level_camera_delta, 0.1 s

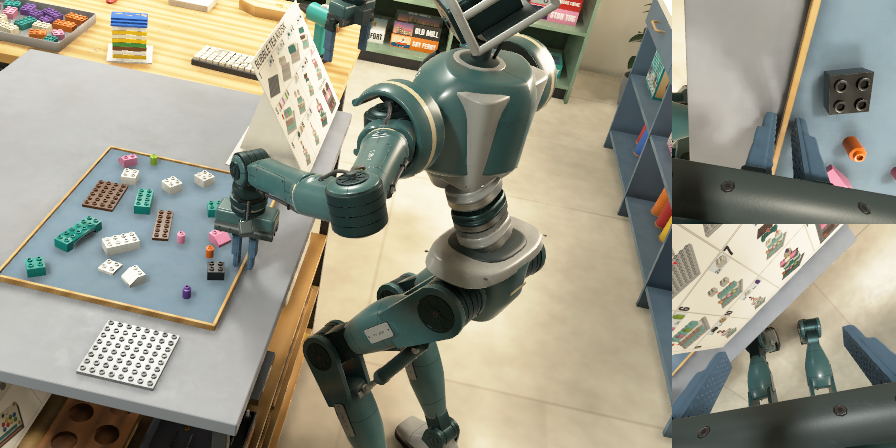R 119 730 1771, 0 100 0, 67 0 74, 110. L -52 958 1236, 0 100 -1, -98 0 19, 16. Base. Camera 979, 7 57 82, 99 -13 0

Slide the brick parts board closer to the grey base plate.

R500500500 L500500500500500500505 B500500500
